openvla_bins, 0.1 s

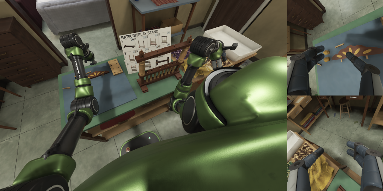R 451 -177 545, 74 45 50, -41 89 -20, 58, tips 0 -38 145, 12 37 147, -12 37 147. L -433 -249 719, -55 7 83, 83 15 53, 55, tips 0 36 145, 12 -35 147, -12 -35 146. Base. Head -26 61. Camera 673, 0 -48 -88

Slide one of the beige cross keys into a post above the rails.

128 128 128 128 128 128 119 128 128 128 128 128 128 128 128 128 114 137 127 130 124 102 112 128 128 128 128 128 128 128 128 128 128 128 128 128 128
